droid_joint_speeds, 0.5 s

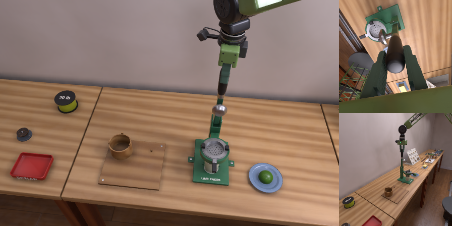R joints -3 42 85 0 53 131, 954 53 371, 0 0 -100, 79 -61 0, 28. Torso joints 816. Base. Camera 439 477 953, 60 -28 -75, -43 -90 -1

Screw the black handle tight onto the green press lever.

[0.00, 0.00, 0.00, 0.01, 0.01, 1.12, 1.00, 0.000, 0.000, 0.000, 0.000]
